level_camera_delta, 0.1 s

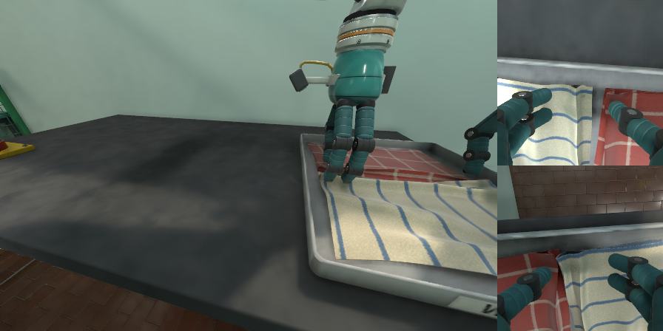R 345 120 191, 0 99 -10, -24 -10 -96, 59, tips 0 -39 145, 12 37 147, -12 37 147. L 136 122 236, -3 99 -10, 23 10 97, 59, tips 0 39 145, 12 -37 147, -12 -37 147. Base. Head 14 29. Camera 162, 0 48 88, 100 0 0

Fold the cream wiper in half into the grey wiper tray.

R502489510500500500501t500500500i500501500m500501500 L503489511500500500501t500500500i500500500m500500500 B500500500
